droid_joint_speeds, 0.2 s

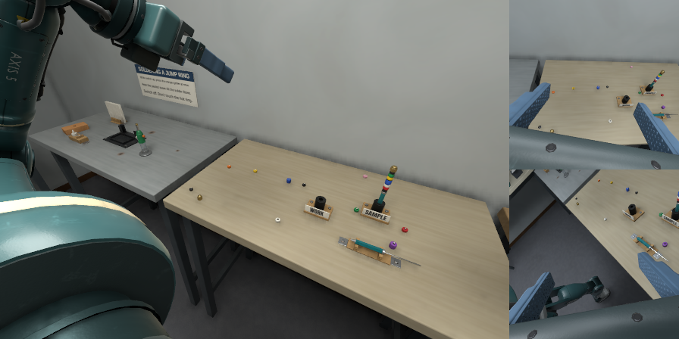R joints 68 39 -31 110 -73 89 2, 413 -83 329, 3 78 -62, 93 -25 -28, 110. L joints 2 85 59 131 -93 97 31, 353 389 420, 84 6 -55, 0 -99 -10, 110. Torso joints 403. Base. Head 40 35. Camera 97 56 489, 63 53 -57, 64 -77 0

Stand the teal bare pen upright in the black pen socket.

[0.00, 0.01, 0.01, 0.01, 0.01, 0.00, 0.00, 0.00, 0.01, 0.00, 0.01, 0.01, 0.01, 0.01, 0.01, 0.00, 0.000, 0.113, 0.171, 0.19, 0.00, 0.00]
